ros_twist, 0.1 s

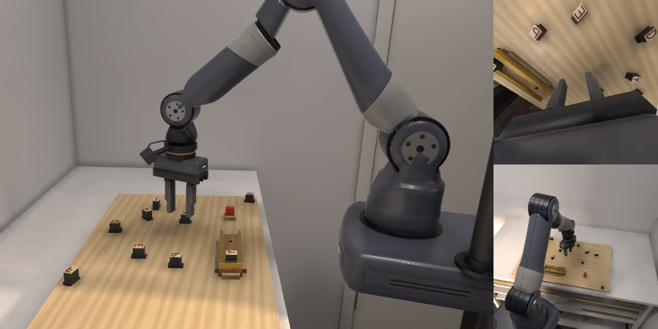R 525 54 897, 1 0 -100, 99 -17 1, 38. Base. Camera 188 870 1269, 22 -93 -29, -97 -24 4

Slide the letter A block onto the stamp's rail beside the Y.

twist: {linear: {x: 0.232, y: -0.146, z: 0.002}, angular: {x: 0.05, y: -0.07, z: -0.80}}
gripper: {position: 0.038}
cmd_vel: {linear: {x: 0.000, y: 0.000}, angular: {z: 0.00}}
